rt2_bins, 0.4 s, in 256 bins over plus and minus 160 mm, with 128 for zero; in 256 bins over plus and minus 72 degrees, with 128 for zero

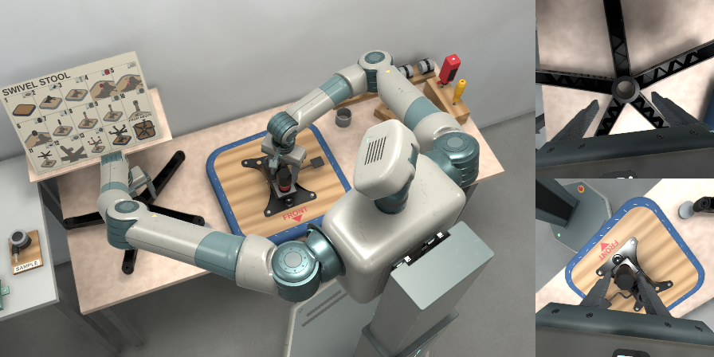R 469 -11 190, 0 0 -100, 90 44 0, 62. L 713 419 90, 0 0 -100, 1 -100 0, 122. Base. Camera -286 512 1784, 42 -26 -87, -58 -82 -4

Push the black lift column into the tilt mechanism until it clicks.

0 128 122 149 128 128 128 131 128 128 128 128 128 128 12 128 128 128
